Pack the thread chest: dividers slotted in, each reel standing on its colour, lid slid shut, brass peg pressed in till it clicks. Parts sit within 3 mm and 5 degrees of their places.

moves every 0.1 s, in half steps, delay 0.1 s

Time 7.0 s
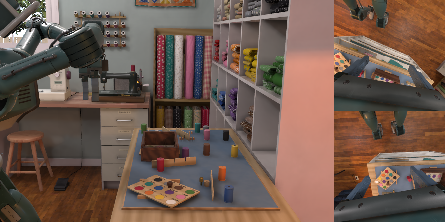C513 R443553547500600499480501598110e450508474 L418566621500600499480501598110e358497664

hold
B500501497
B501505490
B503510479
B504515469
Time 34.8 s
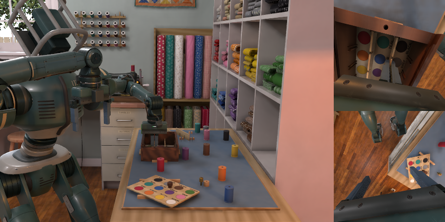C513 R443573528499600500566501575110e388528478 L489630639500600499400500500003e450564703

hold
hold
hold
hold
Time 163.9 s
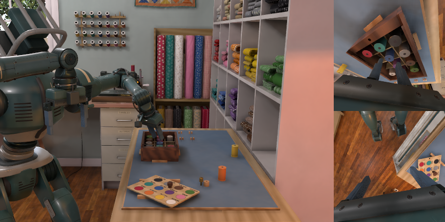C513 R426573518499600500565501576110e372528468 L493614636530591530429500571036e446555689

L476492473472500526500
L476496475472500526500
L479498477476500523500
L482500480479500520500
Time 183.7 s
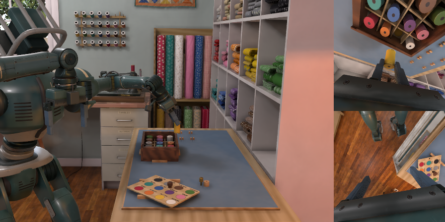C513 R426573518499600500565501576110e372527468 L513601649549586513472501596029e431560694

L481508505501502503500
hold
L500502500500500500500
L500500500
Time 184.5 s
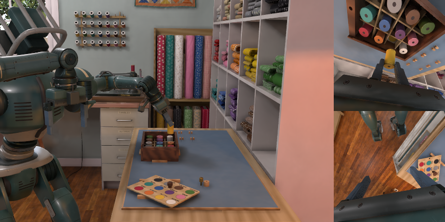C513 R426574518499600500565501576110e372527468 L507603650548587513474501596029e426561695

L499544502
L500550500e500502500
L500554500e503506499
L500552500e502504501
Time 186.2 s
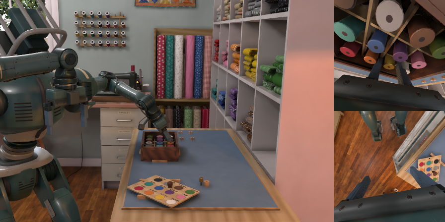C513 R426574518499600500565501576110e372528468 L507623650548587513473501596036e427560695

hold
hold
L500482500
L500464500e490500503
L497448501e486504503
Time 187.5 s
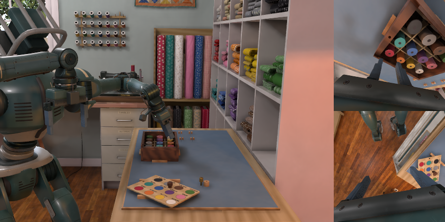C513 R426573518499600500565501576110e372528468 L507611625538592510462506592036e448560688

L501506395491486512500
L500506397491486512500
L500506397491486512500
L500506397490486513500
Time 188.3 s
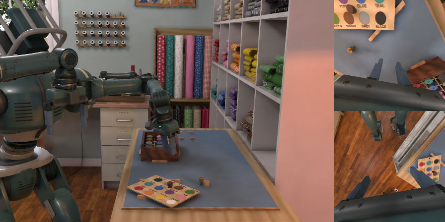C513 R426573518499600500565501576110e372528468 L506613581518598505442506581036e482557655

L500510399493486512500
L500512399493484512500
L499510400493484512500
L500510409495486513500
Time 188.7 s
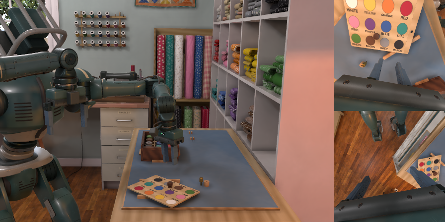C513 R426573518499600500565501576110e372527468 L505615559508600502432503573036e489557635

L499512422496490509500
L499512444497492507500
L500510463
L503506482497498501500
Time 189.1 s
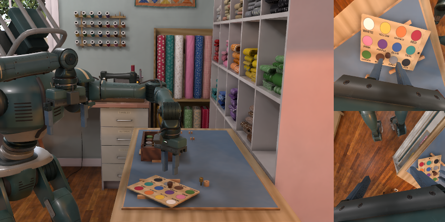C513 R426574518499600500565501576110e372527468 L505618544500600501427499568036e491559619

L500502494
hold
hold
L500506500
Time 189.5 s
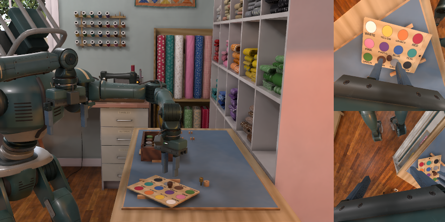C513 R426573518499600500565501576110e372528468 L505618543500600500427500568036e491559617

L500514500
L500528500
L500536500
L500538500
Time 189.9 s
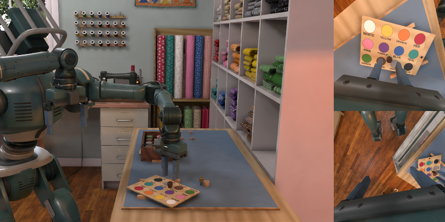C513 R426573518499600500565501576110e372528468 L505622543500600500426500568036e491560617

L500534500e500508496
L500528500e500506496
L500520500e500502500
Le500502500
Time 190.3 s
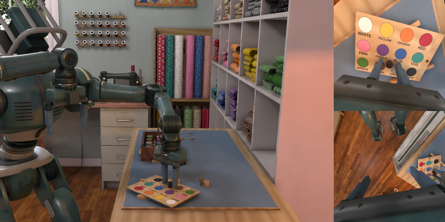C513 R426573518499600500565501576110e372527468 L505629543500600500427500568036e491563617

L500502500
hold
hold
L502500501500500500464
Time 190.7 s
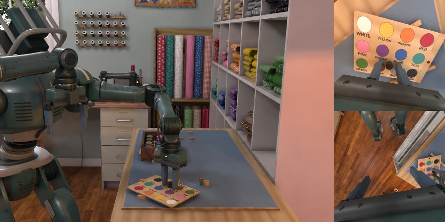C513 R426573518499600500565501576110e372527468 L505630543500600500427500568036e491563616

hold
hold
hold
hold
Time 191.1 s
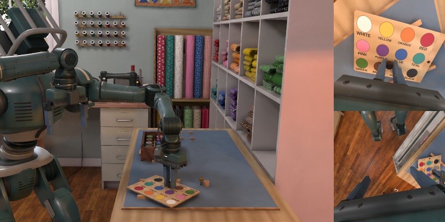C513 R426574518499600500565501576110e372528468 L505630543500600500427500568018e491563617

hold
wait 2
L500480500
L499462502500498500500
L497452507500488500500
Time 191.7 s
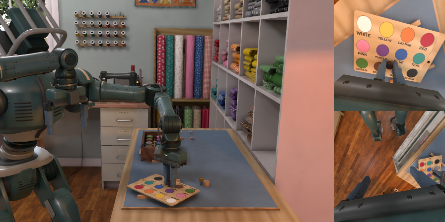C513 R426574518499600500565501576110e372528468 L505627543500600500426500568018e491562617

L493458517500476500500
L491466522500466500500
L492476525499462502500
L492484525499462502500
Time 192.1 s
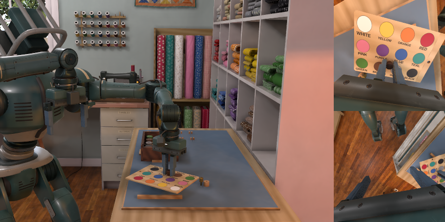C513 R426573518499600500565501576110e372527468 L503619547500600500415500552018e491559621

L492486525500462500500
L490488526500464500500
L490490526500464500500
L490492526499462502500
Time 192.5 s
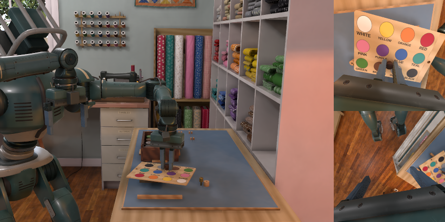C513 R426573518499600500565501576110e372528468 L502617552500600500404500527018e491558627

L492492525499462502500
L490492524500462500500
L490494526500462500500
L491494527500462500500
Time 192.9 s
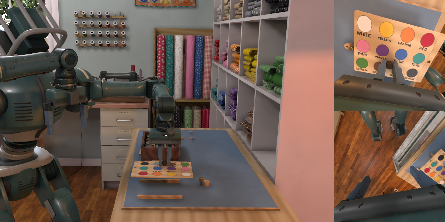C513 R426574518499600500565501576110e372528468 L500615557500600499400500499018e490558632

L491496527502462501500
L490496524502464501500
L490496524499464502500
L491496527499462502500e491494529
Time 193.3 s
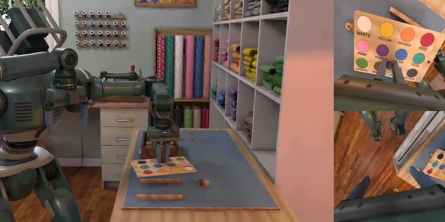C513 R426574518499600500565501576110e372528468 L498614563500600500404500472018e489558638

L491496527500462500500e491492529
L490496524500462500500
L490496524500462500500
L491498527500462500500
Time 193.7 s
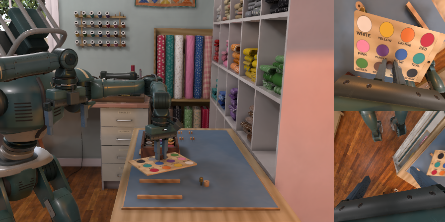C513 R426574518499600500565501576110e372528468 L496614568500600499416499446018e487557644

L491498527500464500500
L490498526500464500500
L490498524500462500500
L492500525500462500500
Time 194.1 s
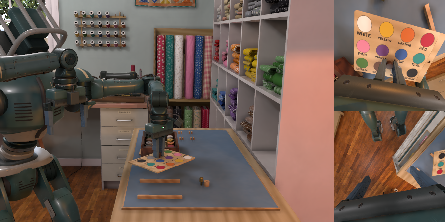C513 R426573518499600500565501576110e372528468 L494613574500600499434500425018e485557649

L491500527499462502500
L491500527499462502500
L490500526500462500500
L490500524500464500500
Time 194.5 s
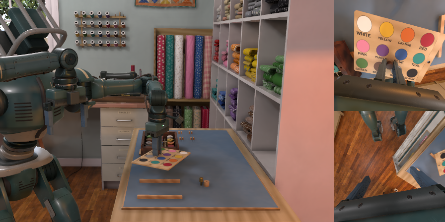C513 R426573518499600500565501576110e372528468 L492613580500600499458499409018e482557655

L490500524500464500500
L492502525500462500500
L491502527500462500500
L492504525500466500500
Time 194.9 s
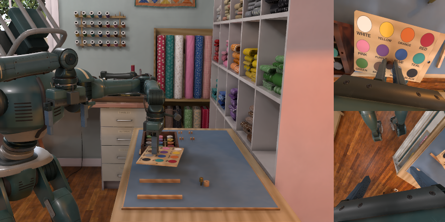C513 R426574518499600500565501576110e372528468 L491614585500600499485499401018e479558660

L493504519500472500500
L495506513502478501500
L496506509502486501500
L498504506500494500500
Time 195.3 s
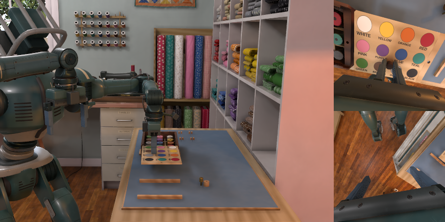C513 R426573518499600500565501576110e372528468 L489615589500600500504500400018e477558664

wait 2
L500500500500500500500
L501500503
L501502509
L500504515
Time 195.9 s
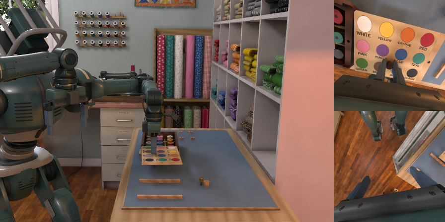C513 R426574518499600500565501576110e372528468 L489615590500600499506499400018e476558665

L498504516
L498502514
L501502509
L502502505500502500500
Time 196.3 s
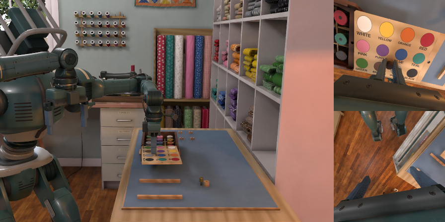C513 R426573518499600500565501576110e372528468 L489616593500600499506499400018e474558667

L499500508500508500500
L494500510500510500500
L494502509
L498506506501502498500
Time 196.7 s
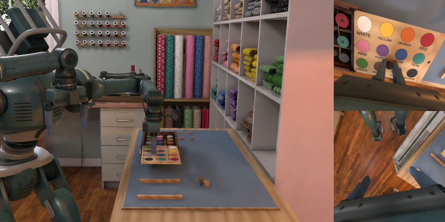C513 R426573518499600500565501576110e372528468 L489617594500600499502499400018e473558669

L500504506
L499502508
L500500511
L499500513
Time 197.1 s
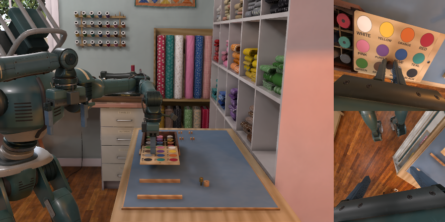C513 R426573518499600500565501576110e372528468 L488617596500600500501500400018e472558670

L499500513499500502500
L500500511
L501500507
hold
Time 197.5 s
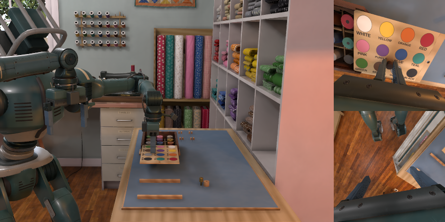C513 R426573518499600500565501576110e372528468 L488617598500600499501499400018e470558672

hold
L500500517
L498498538498500499500
L497498555
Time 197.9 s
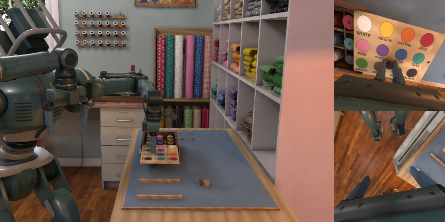C513 R426574518499600500565501576110e372528468 L488618600499600500501500400018e469558673

L498500564
L499500573e439504544
Re500504500 L497502577502500501500e435508543
L497502578
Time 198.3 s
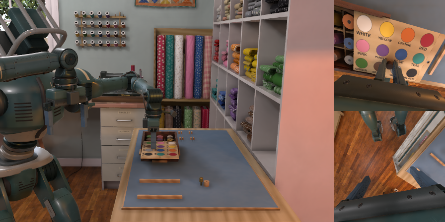C513 R426574518499600500565501576110e372528468 L488617613500600498501498400018e457558683

L497500578
L497500578
L496500574
Re501500498 L497500566e448504518
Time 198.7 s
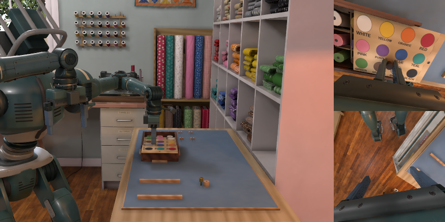C513 R426574518499600500565501576110e372528468 L488618629499600499501499400018e443558690

L499500556e455506514
L499500540
L499500530
L500498522
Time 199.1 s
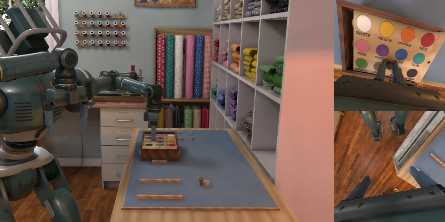C513 R426573518499600500565501576110e372528468 L488618641499600499501499400018e433559694

L500498515
hold
hold
hold
